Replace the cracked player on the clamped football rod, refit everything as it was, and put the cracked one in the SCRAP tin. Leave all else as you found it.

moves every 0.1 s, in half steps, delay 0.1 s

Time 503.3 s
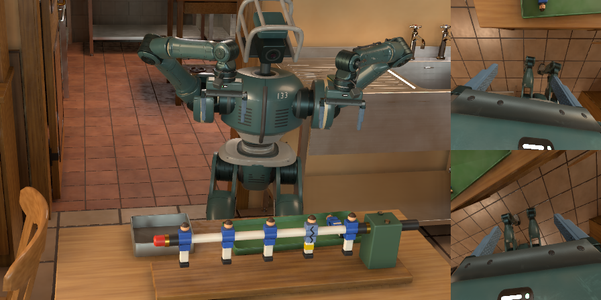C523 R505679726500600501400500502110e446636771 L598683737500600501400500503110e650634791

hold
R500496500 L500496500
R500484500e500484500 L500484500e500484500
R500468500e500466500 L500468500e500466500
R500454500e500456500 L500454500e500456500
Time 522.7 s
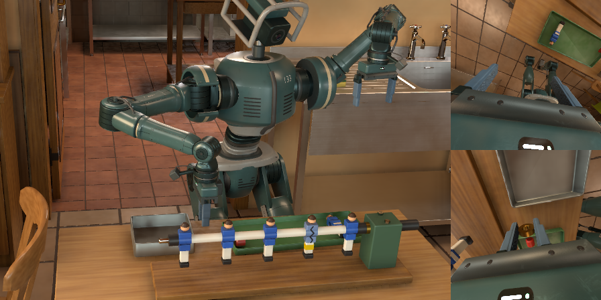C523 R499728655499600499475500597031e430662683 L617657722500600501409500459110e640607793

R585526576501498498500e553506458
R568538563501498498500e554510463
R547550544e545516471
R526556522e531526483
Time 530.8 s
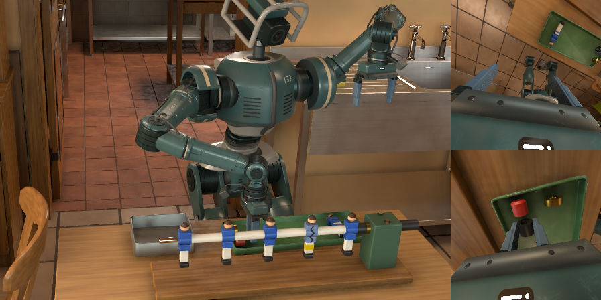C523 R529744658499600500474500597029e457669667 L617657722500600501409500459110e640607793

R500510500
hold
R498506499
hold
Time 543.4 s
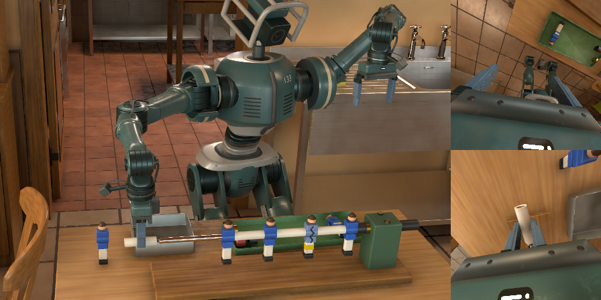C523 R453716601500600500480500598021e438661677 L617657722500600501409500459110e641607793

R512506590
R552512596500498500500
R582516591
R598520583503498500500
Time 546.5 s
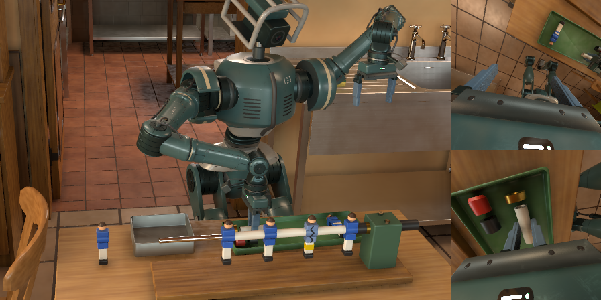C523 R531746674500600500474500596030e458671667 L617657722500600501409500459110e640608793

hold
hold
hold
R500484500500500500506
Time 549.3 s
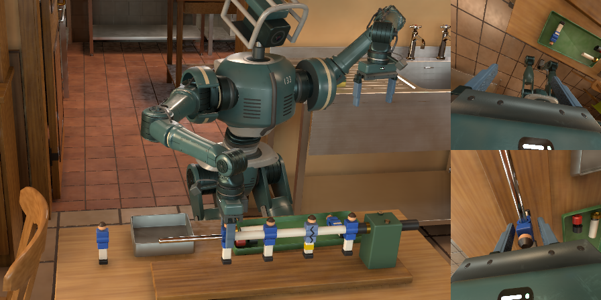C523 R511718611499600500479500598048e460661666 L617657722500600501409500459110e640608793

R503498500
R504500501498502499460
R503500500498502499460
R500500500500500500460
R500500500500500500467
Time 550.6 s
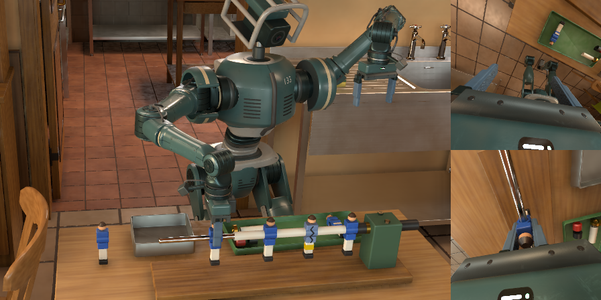C523 R498718608500600499480501598024e453661669 L617657722500600501409500459110e640608793

R392500480
R390500478
R390500478
R390500478502500501500
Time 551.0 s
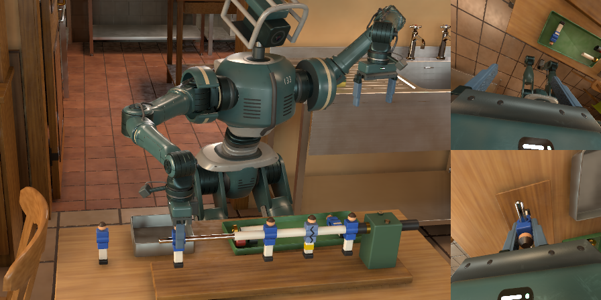C523 R474718604500600500480501598024e444662673 L617657722500600501409500459110e640608793

R391502481
R389502500
R384502519
R382504535
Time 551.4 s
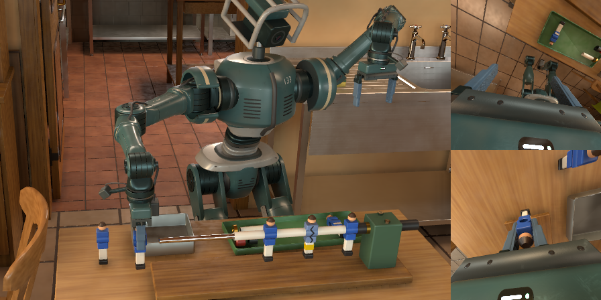C523 R450718603500600500480500598024e437662677 L617657722500600501409500459110e640608793

R386508543
R405522538
R428538528
R461552515
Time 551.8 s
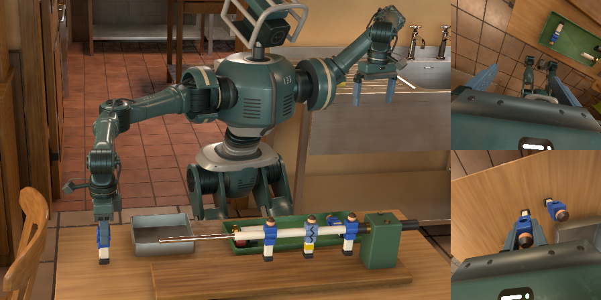C523 R430723611500600500480500598024e427664686 L617657722500600501409500459110e640608793

R486556505
R500540500
R500522500e501500498
R500512500e501496498
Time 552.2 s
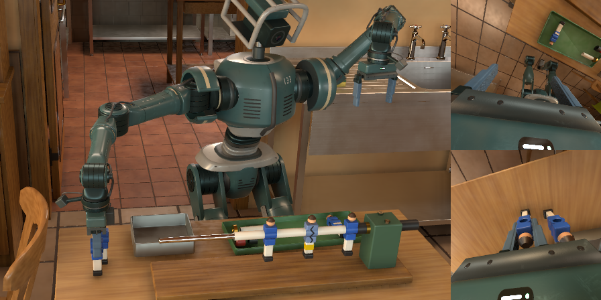C523 R428732612500600500480500598024e427666686 L617657722500600501409500459110e640608793

R500506500
R501504498
hold
hold
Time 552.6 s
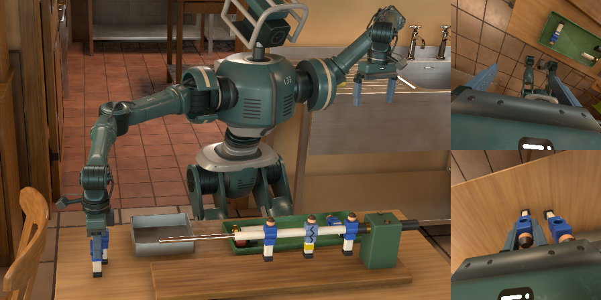C523 R428732612500600500480499598024e427666686 L617657722500600501409500459110e640608793

R500504500
hold
R500502500
R500500500
hold
R500500500500500500518
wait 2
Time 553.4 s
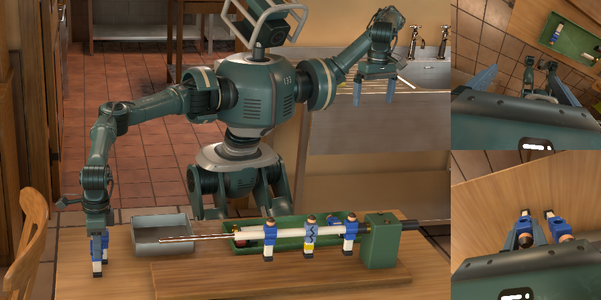C523 R428732612500600500480500598033e427666686 L617657722500600501409500459110e640608793

hold
hold
hold
R500484500500500500506
R502462501
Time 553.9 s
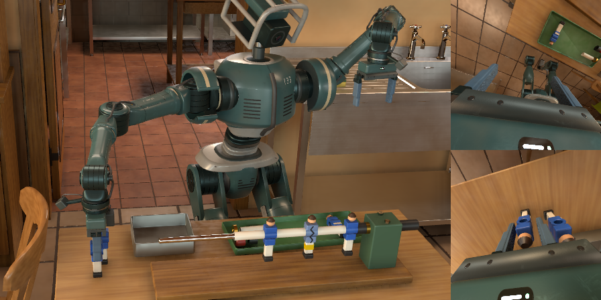C523 R428732612500600500480500598042e427665686 L617657722500600501409500459110e640608793

R507430501
R517408501
R546408500500500500497
R577424502
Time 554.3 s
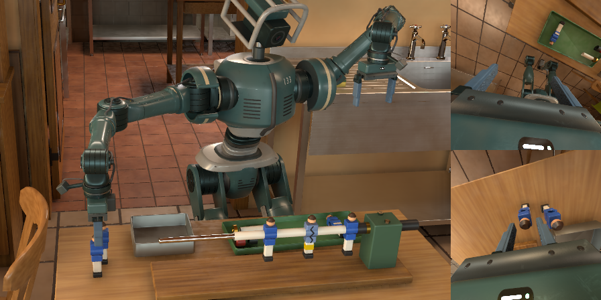C523 R430716612500600500480500598047e426661687 L617657722500600501409500459110e640608793

R603452501
R617476502
R624490503
R626494504e535488471
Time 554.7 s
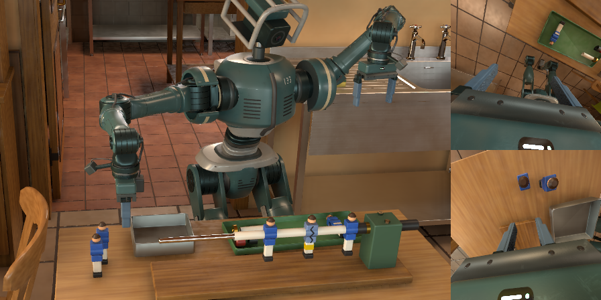C523 R453707612499600500480500598039e431659682 L617657722500600501409500459110e640608793

R624494503
R624494503
R624496503
R624494503
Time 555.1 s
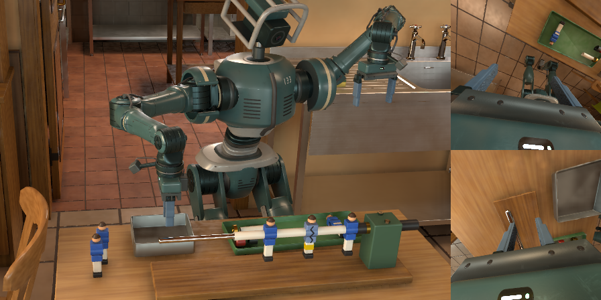C523 R480706613499600500480500598039e442657675 L617657722500600501409500459110e640608793

R624494503500500497500
R624494503
R623494501
R616500501
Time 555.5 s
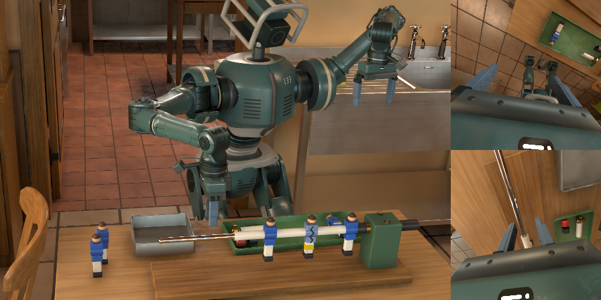C523 R507704613500600500480500598039e458656667 L617657722500600501409500459110e640608793

R592520503
R562542502
R530552500e523512493
R510548500e508510496
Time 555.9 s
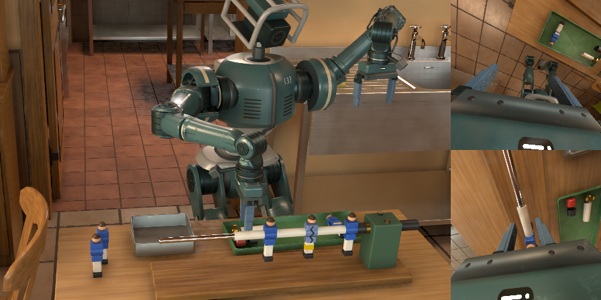C523 R524710614500600500480500598039e469658664 L617657722500600501409500459110e640608793

R501530498e497512500
R500516500
hold
hold
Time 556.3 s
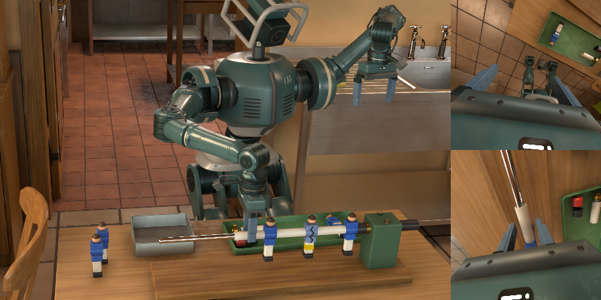C523 R525716614500600500480500598039e469660664 L617657722500600501409500459110e640607793

hold
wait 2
R500500500500500500461
hold
hold
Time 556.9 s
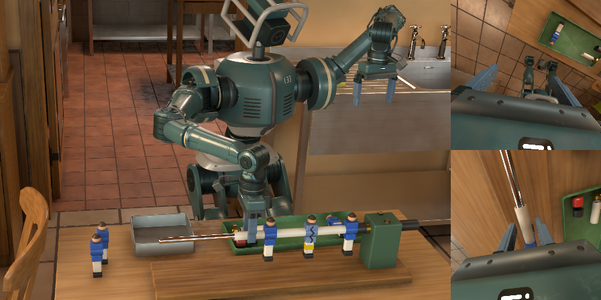C523 R525716614500600500480500598031e469660664 L617657722500600501409500459110e640607793

hold
hold
hold
R491500498
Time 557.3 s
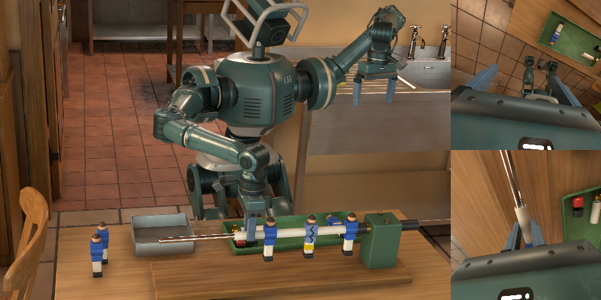C523 R525716614500600500480500598021e469660664 L617657722500600501409500459110e640607793

R476500494
R450500489
R422500483
R403500481
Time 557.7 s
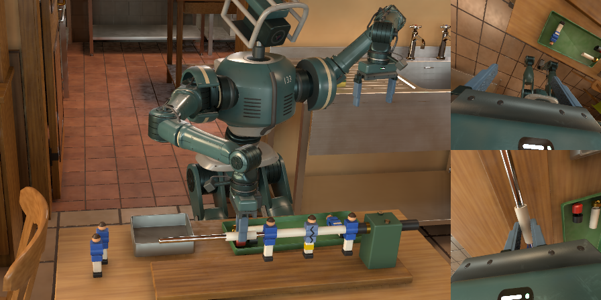C523 R515716612500600500480500598021e462660666 L617657722500600501409500459110e640607793

R396500481
R395500479
R396500478
R396500478
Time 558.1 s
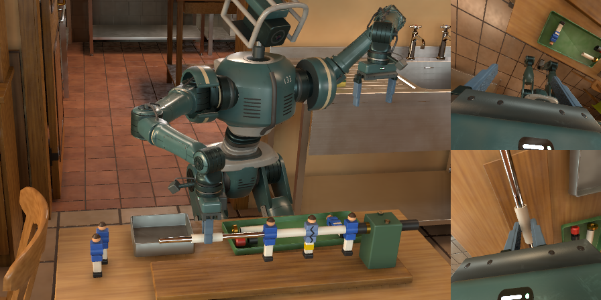C523 R492716607501600500480500598021e450661670 L617657722500600501409500459110e640607793

R395500479
R395500479499500502500
R395502479
R396502481
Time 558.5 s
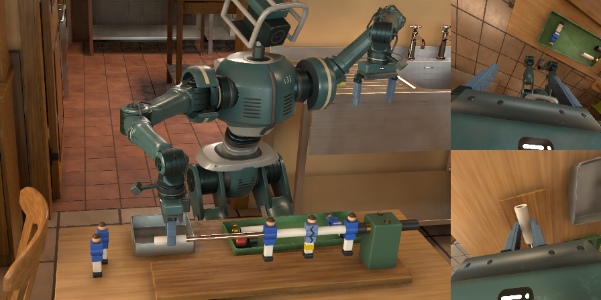C523 R470716603500600500480500598021e444661673 L617657722500600501409500459110e640607793

R398500482
R414500500
R443502532
R481502561
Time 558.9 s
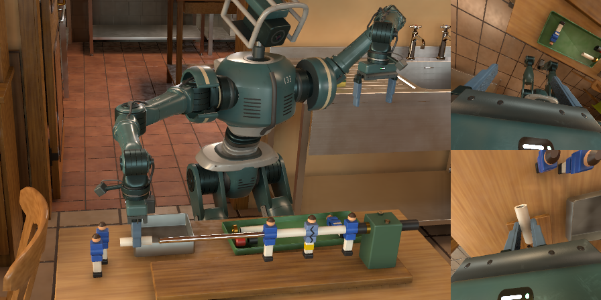C523 R452716603500600500480500598021e437662677 L617657722500600501409500459110e640607793

R522506583
R561512588503498500500
R591518575503498500500
R608518563501498498500e499498502 Le500502500
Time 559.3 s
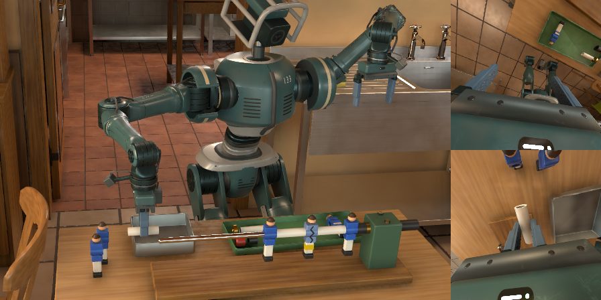C523 R462718620500600500479500598021e427663686 L617657722500600501409500459110e640607793

R614520558501498498500e511498489
R616518556501498498500e519500482
R613520557e528502474
R611518556500498500500e534504468
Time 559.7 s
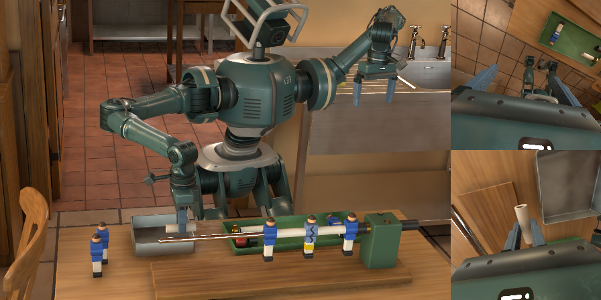C523 R486722633500600500478500598021e430663683 L617657722500600501409500459110e640608793

R611520556500496500500e541504466
R611520556e552502462
R611518556501498498500
R611518556501498498500
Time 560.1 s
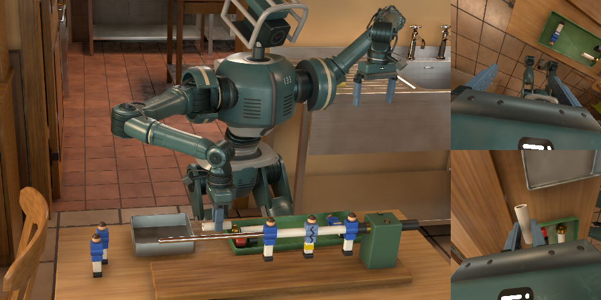C523 R510727645499600500476500597021e441664675 L617657722500600501409500459110e640608793

R611518556
R610520554500498500500
R610518554e593504465
R597526547501498498500
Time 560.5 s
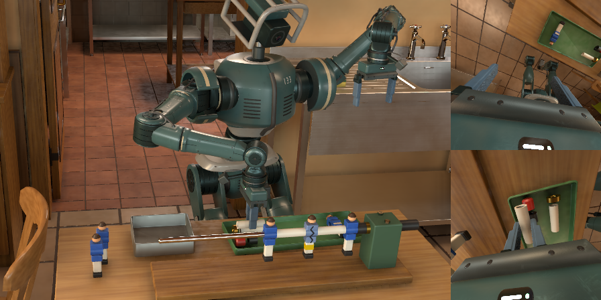C523 R534731657499600500475500597021e460666666 L617657722500600501409500459110e640608793

R575540537
R547554524
R521558512
R504548501498498499500
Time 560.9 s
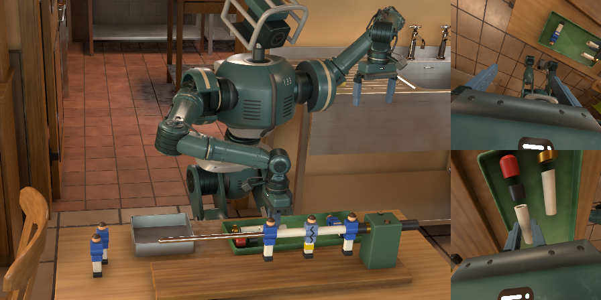C523 R545741662500600500474499597021e471671664 L617657722500600501409500459110e640609793

R498530499
R500516500
R500510500
R500506500
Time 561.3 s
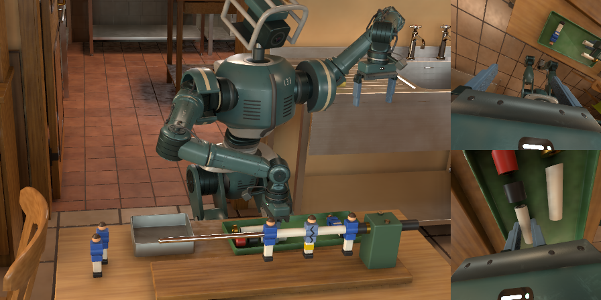C523 R545746662500600500473500596021e472673664 L617657722500600501409500459110e640609793

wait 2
R500502500
hold
R498500499
R498500499500500500513
hold
R500500500
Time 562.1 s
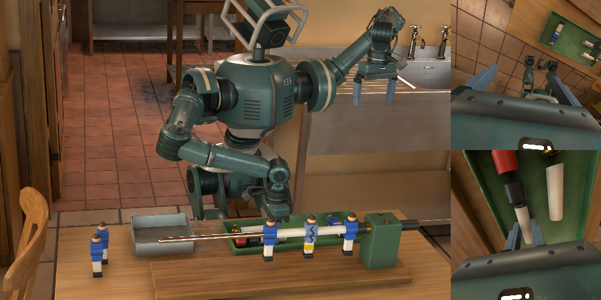C523 R545746662500600500473500596026e472673664 L617657722500600501409500459110e640609793

hold
hold
hold
hold
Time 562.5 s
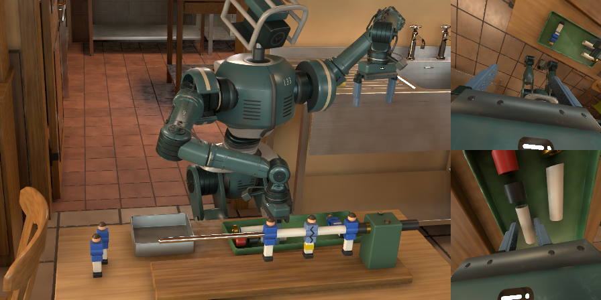C523 R545746662500600500473500596034e472673664 L617657722500600501409500459110e640609793

hold
R500484500500500500506
R500462500
R500428500
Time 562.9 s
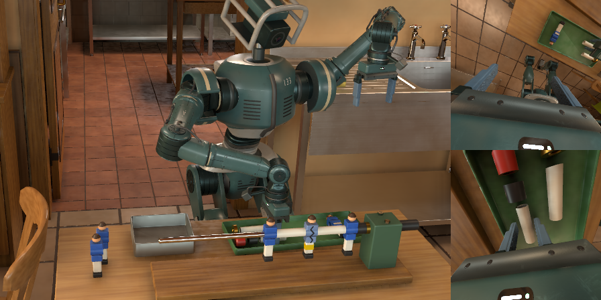C523 R545743662500600500473500596038e471671664 L617657722500600501409500459110e640609793

R500402497500500500508
R498386483500502500500
R493386467
R490398441502502501500
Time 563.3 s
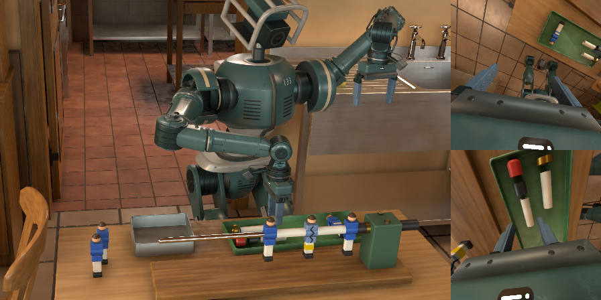C523 R544722660500600499474501597048e469661664 L617657722500600501409500459110e640609793

R486414416502504501500
R484430399500504500500
R483442391500504500500
R483452388500504500500
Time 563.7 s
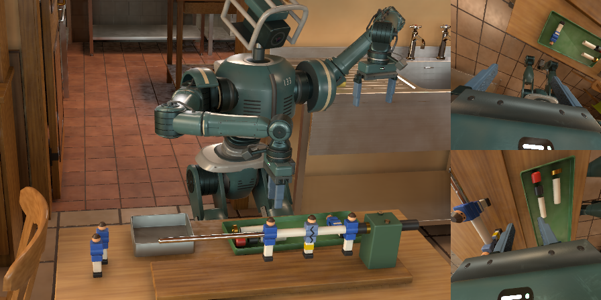C523 R542704641500600500476500597048e471655664 L617657722500600501409500459110e640609793

R483464391499504502500
R485498408497504500500
R490536431497504500500
R493564460
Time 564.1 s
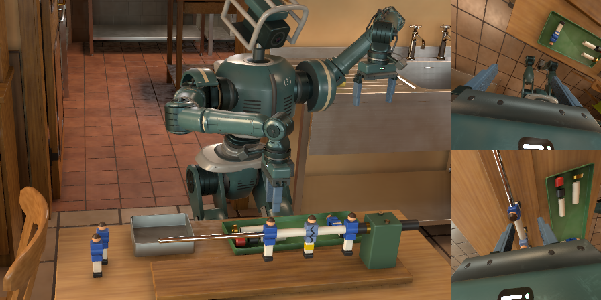C523 R538700620500600501479500598048e478655664 L617657722500600501409500459110e640609793

R497574480
R499570494
R500558500
R500534500
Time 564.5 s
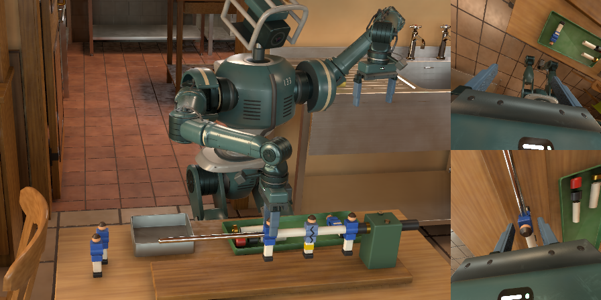C523 R538714616500600500480500598048e479662663 L617657722500600501409500459110e640609793

R500516500
hold
hold
hold
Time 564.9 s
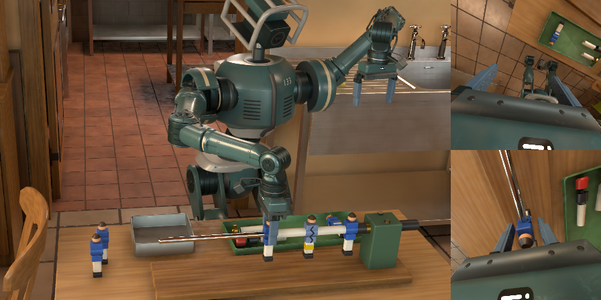C523 R538718617500600500480500598048e479663663 L617657722500600501409500459110e640609793

R500500500500500500460
R500500500500500500460
R500500500500500500460
R500500500500500500466
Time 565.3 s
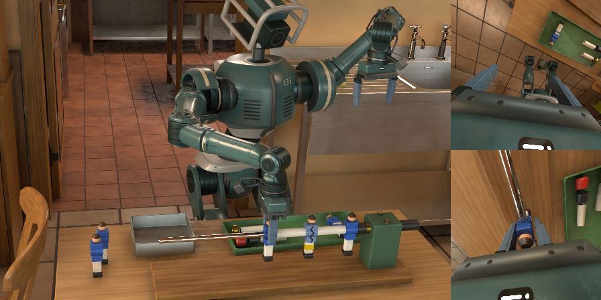C523 R538718617500600500480500598025e479663663 L617657722500600501409500459110e640609793

hold
hold
R493500499e494490501
R478500496e480492503
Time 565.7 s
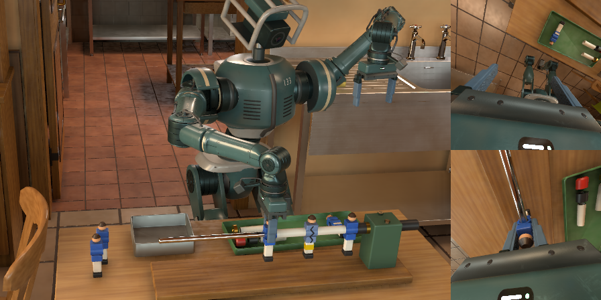C523 R537718616500600500480500598024e478662663 L617657722500600501409500459110e640609793

R450500489
R422500483
R405500479
R397500479
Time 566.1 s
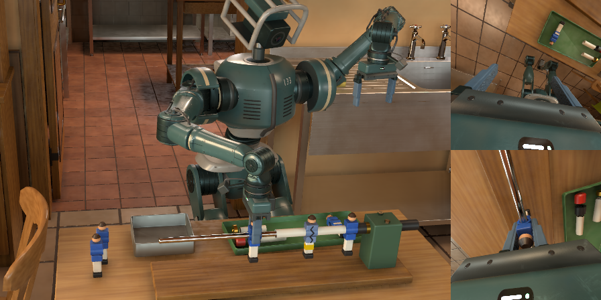C523 R522718613500600500480500598024e467662665 L617657722500600501409500459110e640609793

R395500479
R395500479
R396500478
R396500478
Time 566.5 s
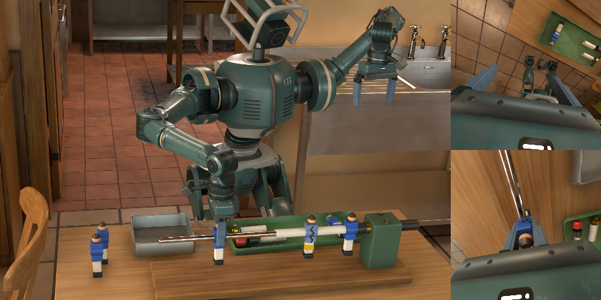C523 R500718609500600500480500598024e454662668 L617657722500600501409500459110e640609793

R395500479
R395500479
R395500479
R396500481
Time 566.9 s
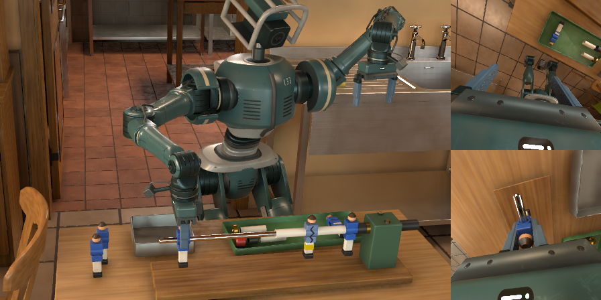C523 R477718604501600500480500598024e445663672 L617657722500600501409500459110e640609793

R401500484
R405500492
R416502521
R431502560
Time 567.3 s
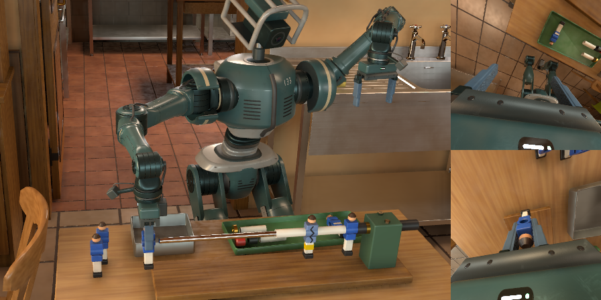C523 R457718603500600500480500598024e438663677 L617657722500600501409500459110e640609793

R442502589
R443504603
R451514596
R463532577
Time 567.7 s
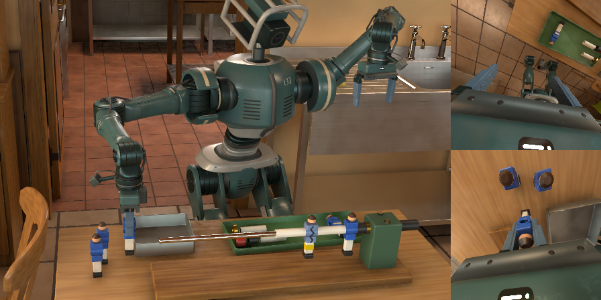C523 R445719623500600499480501598024e420664695 L617657722500600501409500459110e640609793

R478548548
R491556521
R498546506
R500530500
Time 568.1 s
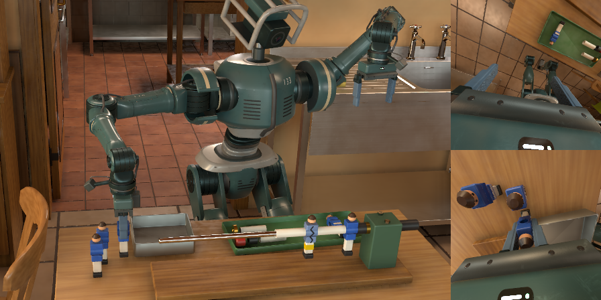C523 R442730630500600500480500598024e416665700 L617657722500600501409500459110e640609793

R500516500
R501510498
R501506498
hold
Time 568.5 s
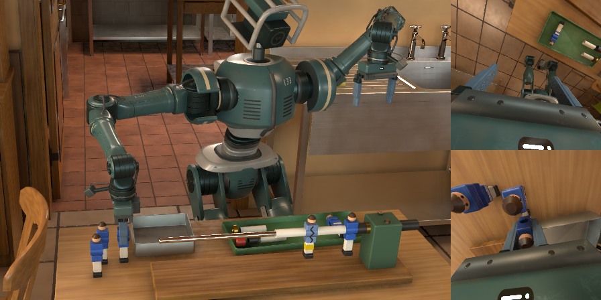C523 R442732630500600500480500598024e416666700 L617657722500600501409500459110e640609793

R500504500500500500500
hold
hold
R500502500
R500500500
hold
R500500500500500500518
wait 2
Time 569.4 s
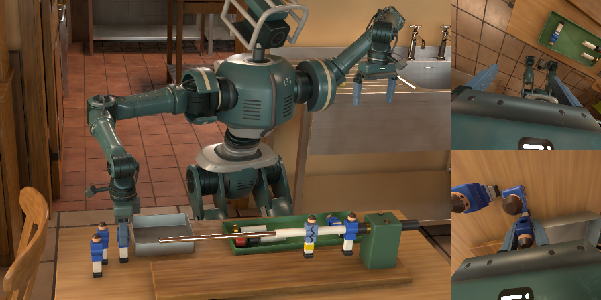C523 R442732630500600500480500598038e416666700 L617657722500600501409500459110e640609793

hold
hold
hold
R500484500500500500506
R503464500
